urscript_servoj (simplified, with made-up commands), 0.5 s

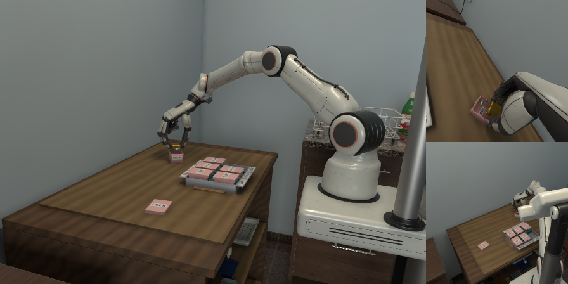R joints 33 53 58 21 70 -105, 749 -293 83, 0 -1 -100, 83 56 0, 36, tips 22 38 177, 34 95 178, 9 95 178, -14 60 80, -31 59 72. Torso joints 502. Base. Camera 153 1012 459, 30 -92 -25, -95 -32 4
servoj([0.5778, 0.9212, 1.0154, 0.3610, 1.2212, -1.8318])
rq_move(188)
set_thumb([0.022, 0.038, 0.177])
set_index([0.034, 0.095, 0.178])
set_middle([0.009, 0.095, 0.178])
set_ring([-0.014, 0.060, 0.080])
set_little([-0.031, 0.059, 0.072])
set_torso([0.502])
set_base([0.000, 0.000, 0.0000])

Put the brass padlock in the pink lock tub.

servoj([0.5783, 0.9362, 1.0157, 0.3652, 1.2119, -1.8283])
rq_move(216)
set_thumb([0.022, 0.047, 0.175])
set_index([0.033, 0.092, 0.177])
set_middle([0.009, 0.090, 0.176])
set_ring([-0.015, 0.060, 0.079])
set_base([0.000, 0.000, 0.0002])
